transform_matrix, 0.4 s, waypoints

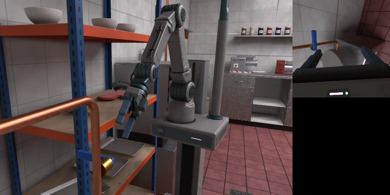R 618 35 1113, 70 8 -71, -65 -33 -68, 110. Camera 1123 428 1355, -83 -51 -22, -53 85 2
matrix: 0.284 -0.653 0.702 0.618 -0.942 -0.326 0.079 0.035 0.177 -0.684 -0.708 1.113; gripper: 0.110

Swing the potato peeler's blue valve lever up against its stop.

matrix: 0.233 -0.269 0.935 0.677 -0.966 -0.178 0.189 0.053 0.115 -0.947 -0.301 1.101
